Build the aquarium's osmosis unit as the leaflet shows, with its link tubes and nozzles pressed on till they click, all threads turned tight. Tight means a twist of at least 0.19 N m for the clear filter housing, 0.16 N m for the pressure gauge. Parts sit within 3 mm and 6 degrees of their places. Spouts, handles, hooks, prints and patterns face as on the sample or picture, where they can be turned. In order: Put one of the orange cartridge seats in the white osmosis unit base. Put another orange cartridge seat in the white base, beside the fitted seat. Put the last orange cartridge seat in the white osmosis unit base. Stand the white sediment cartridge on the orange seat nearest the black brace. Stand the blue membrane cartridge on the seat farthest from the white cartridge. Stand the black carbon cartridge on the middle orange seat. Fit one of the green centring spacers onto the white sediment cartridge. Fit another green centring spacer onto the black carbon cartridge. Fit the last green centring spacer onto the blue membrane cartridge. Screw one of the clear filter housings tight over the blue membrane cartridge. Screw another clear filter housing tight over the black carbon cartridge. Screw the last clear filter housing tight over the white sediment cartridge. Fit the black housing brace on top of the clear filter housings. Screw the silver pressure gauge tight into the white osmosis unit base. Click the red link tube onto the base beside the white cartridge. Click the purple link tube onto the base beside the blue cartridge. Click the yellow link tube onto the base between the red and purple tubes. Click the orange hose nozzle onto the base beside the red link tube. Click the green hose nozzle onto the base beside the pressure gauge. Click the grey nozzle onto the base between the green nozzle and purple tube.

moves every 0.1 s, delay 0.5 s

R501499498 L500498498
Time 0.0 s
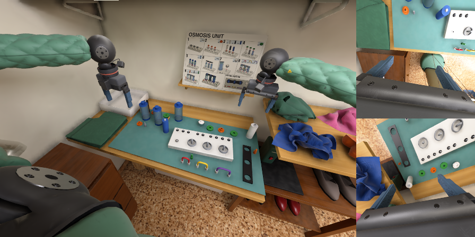C541 R588598378500600500410500544110e667556280 L434587373500600499590499457110e326522307 E526541

hold
L500496498
Re497499504 L500493498e501504508
Re497497504 L500491498e501501508
R500499499e497497504 L500489498e501499509
Re497497504 L500487498e501498509
Re497495504 L500484498e501495508
Re497495503 L500483498e501494508
Re497493503 L500481498e501492509
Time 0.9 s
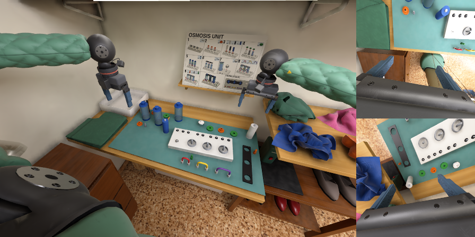C541 R588600378500600500410500544110e667557280 L434587373500600499590499457110e326522307 E526541

Re497492503 L500479498e501491509
Re497492503 L500478498e501490509
Re497492503 L500477498e501489509
Re497490503 L500476498e501488509
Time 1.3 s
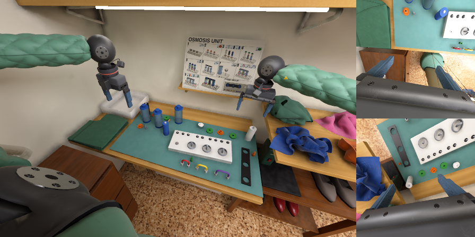C541 R588607378500600500410500544110e667561279 L434586373500600499590499457110e326523306 E526541

Re497491503 L500477498e501489509
Re496490503 L500476498e501488508
Re496490503 L500477498e501488508
Re496491504 L500477498e501489509
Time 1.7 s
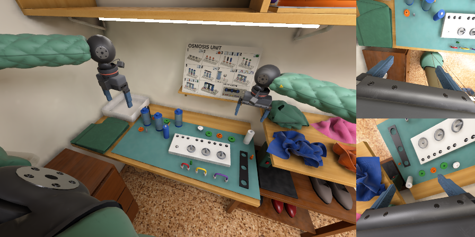C541 R588615378500600500410500544110e667565279 L434587373500600499590499457110e326522306 E526541

Re496492504 L500478498e501490509
Re496492504 L500479498e501491509
Re496492504 L500480498e501493509
Re496493504 L500481498e501494509
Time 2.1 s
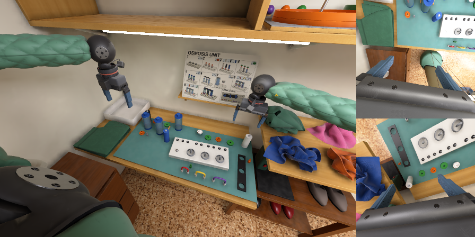C541 R588624378500600500410500544110e667569279 L434587373500600499590499457110e326522306 E526541

Re496494504 L500484498e501496509
R501498498e496495504 L500486498e501497509
Re496496504 L500488498e501500509
Re496497504 L500489498e501502509
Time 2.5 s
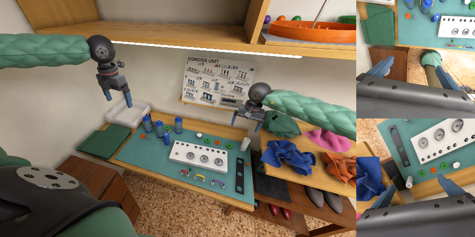C541 R588634378500600500410500544110e666574278 L434586373500600499590499457110e326523306 E526541

L500492498e501506510
L500494498e500508509
Le501509509
hold
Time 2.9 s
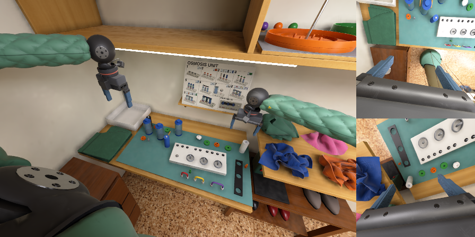C541 R588638378500600500410500544110e666575278 L434587373500600499590499457110e326522306 E526541

hold
hold
B500500501
B500501503
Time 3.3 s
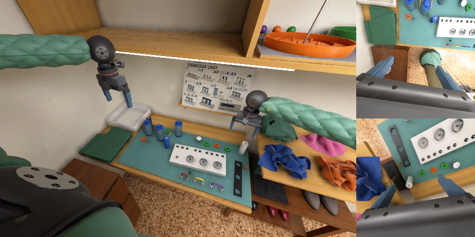C541 R588640378500600500410500544110e666576278 L434587373500600499590499457110e326522306 E526541

B499502506
B499502508
B499503509
B499504511
B499504513
B499504514
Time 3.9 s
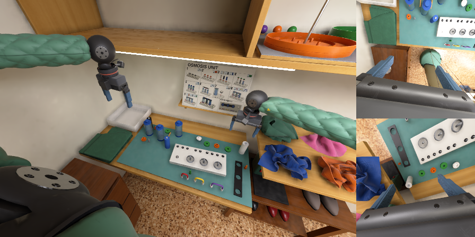C541 R588640378500600500410500544110e665576278 L433587373500600499590500457110e325522306 E526541

B498504514
B498505516
B498505517
B498505517
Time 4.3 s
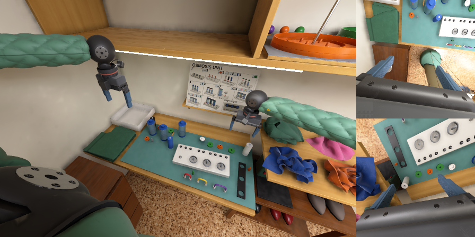C541 R588640378500600500410500544110e665576279 L433587373500600499590499457110e325522305 E526541

B498505517
B498505517
B498505517
B499505517
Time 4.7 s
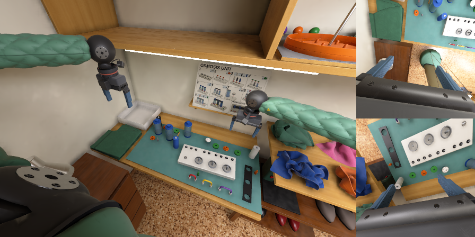C541 R588640378500600500410500544110e665576279 L433587373500600499590499457110e325522305 E526541

B499505516
B498505515
B498505514
B499504513
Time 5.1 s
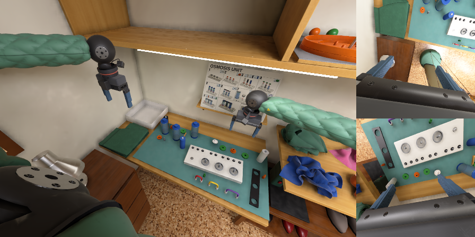C541 R588640378500600500410500544110e665576279 L434587373500600499590499457110e325522305 E526541

R500498498 L500498497 B499503511
B499503510
B499502508
B500501506
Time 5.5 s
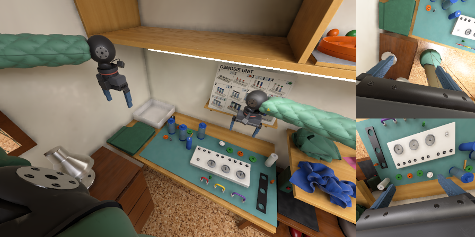C541 R588640378500600500410500544110e665576279 L434587373500600499590499457110e325522305 E526541

hold
B500501502
hold
hold
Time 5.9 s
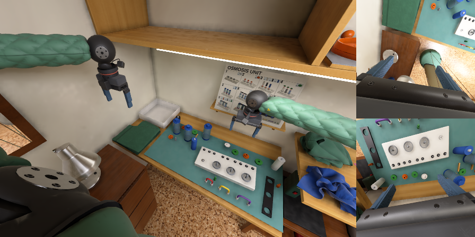C541 R588640378500600500410500544110e666576278 L434587372500600499590499457110e326522306 E526541

hold
hold
hold
hold
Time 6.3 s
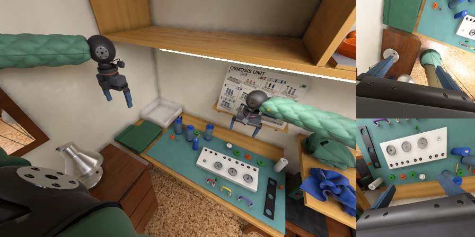C541 R588640378500600500410500544110e666576278 L434587372500600499590499457110e325522306 E526541

hold
hold
hold
hold
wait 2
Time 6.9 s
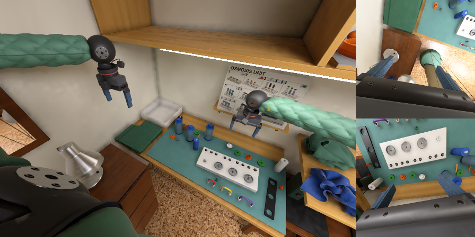C541 R588640378500600500410500544110e666576278 L434587372500600499590499457110e326522306 E526541

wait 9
E494502
E473511
E442523
E413535
E399540
E407537
E435526
hold
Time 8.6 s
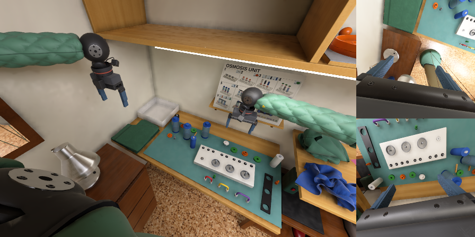C544 R566639389500600500405500531110e657575301 L414586363500600499595499469110e316521282 E518544

hold
hold
hold
hold
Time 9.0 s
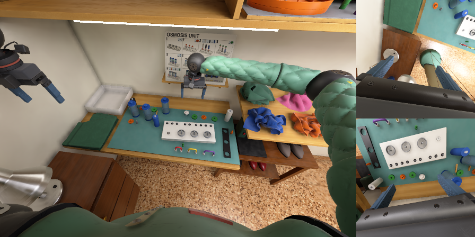C552 R508636404500600500400500497110e623572352 L374583328501600500600499503110e309518219 E498552

hold
E501499
E511494
E533483
E563467
E595450
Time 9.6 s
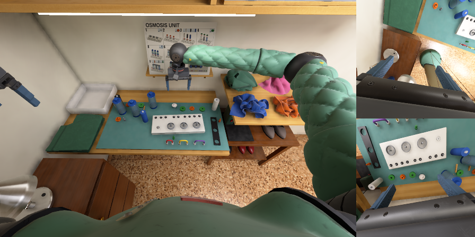C553 R499636404500600500400500492110e617572358 L369582322501600500600499508110e310517210 E496553

E622435
E644424
E656417
E660416
E654418
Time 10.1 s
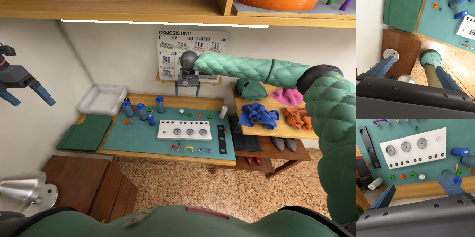C546 R537638399500600500401500514110e642574328 L392585346500600500599499486110e310520250 E508546

E637427
E613440
E584456
E550474
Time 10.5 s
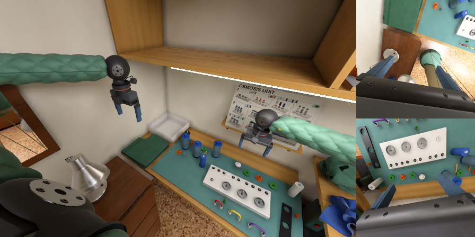C530 R621645351500600500423500564110e673581236 L470591383500600499577499436110e349526344 E540529

hold
hold
hold
hold
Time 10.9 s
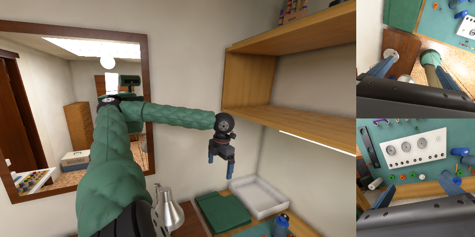C512 R670652264500600500470500596110e650588139 L560599373500600499530499405110e438534406 E573512

hold
hold
B500500501
B499500511
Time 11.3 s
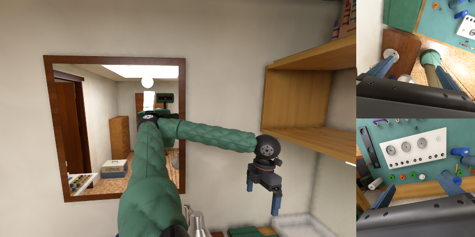C508 R673654242500600500483500598110e638590121 L578600364500600499518499402110e461536413 E580508

B498500528
B497500544
B496500553
B495500557
B496500551
B497500538
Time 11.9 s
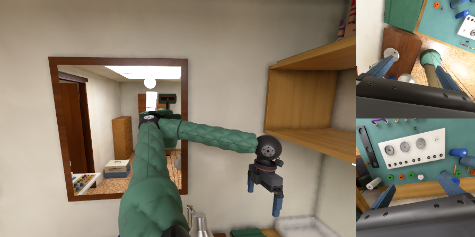C508 R672654243500600500483500598110e635590119 L578600365499600500518500402110e463535414 E580508

B498500518
B499505514
B498515526
B496524542
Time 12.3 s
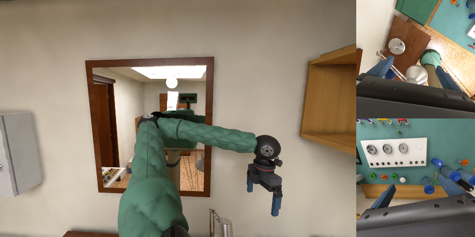C508 R673654242500600500482500598110e638590120 L578600364500600499518499402110e461535412 E580508

B495531553
B494533556
B494532556
B495526545
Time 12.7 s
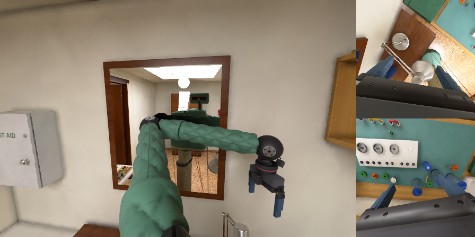C508 R673655243499600500483499599110e637590123 L579600365499600500517500402110e461537416 E580508

B497517529
hold
hold
hold
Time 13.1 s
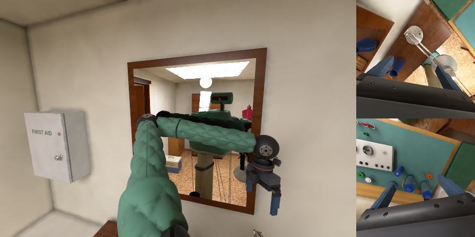C508 R672653243500600499482501598110e638590119 L577601365500600499518499402110e459534410 E580508

hold
hold
hold
hold
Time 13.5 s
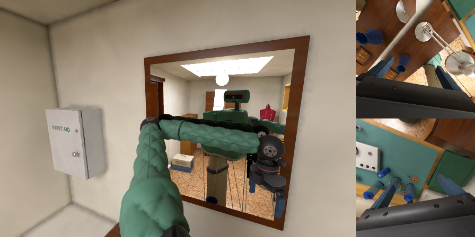C508 R674654240500600500483500599110e637590118 L579600362500600500517500402110e464539413 E580508

hold
hold
hold
R500499498 L499498497 E497501
